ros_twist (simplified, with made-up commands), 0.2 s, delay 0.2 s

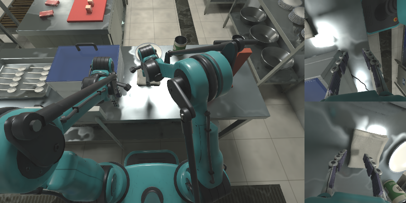R 586 5 62, 17 -1 -99, 98 -4 17, 55. L 420 169 121, 0 1 -100, -100 6 0, 47. Camera 47 -1 798, 47 -1 -88, -3 -100 0

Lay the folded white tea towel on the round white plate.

right_twist: {linear: {x: 0.002, y: 0.002, z: -0.053}, angular: {x: 0.00, y: 0.00, z: 0.00}}
right_gripper: {position: 0.055}
left_twist: {linear: {x: 0.000, y: 0.000, z: 0.000}, angular: {x: 0.00, y: 0.00, z: 0.00}}
left_gripper: {position: 0.047}
